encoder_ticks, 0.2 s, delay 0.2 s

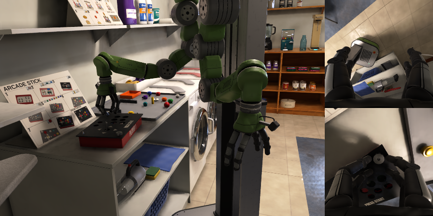R joints 1 -13 57 64 128 137 -86, 486 -207 73, 0 0 -100, -84 -55 0, 32, tips 18 -24 146, 18 24 146, -18 24 147, -18 -23 146. L joints 89 -35 40 112 112 157 -134, 86 439 75, 0 0 -100, 92 39 0, 126, tips 18 74 147, 18 -74 147, -18 -74 147, -18 74 147. Torso joints 801. Base. Camera 498 1123 477, -20 -93 -29, -97 23 -5
2062,1896,2700,2771,3503,3610,1066,32,18,-24,146,18,24,146,-18,24,147,-18,-23,146,3059,1644,2502,3318,3327,3831,526,126,18,74,147,18,-74,147,-18,-74,147,-18,74,147,801,0,0,2048

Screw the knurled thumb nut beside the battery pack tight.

2078,1841,2784,2720,3531,3569,623,32,18,-24,146,18,24,146,-18,23,146,-18,-23,146,3059,1644,2502,3318,3327,3831,526,126,18,74,147,18,-74,147,-18,-74,147,-18,74,147,801,0,0,2048
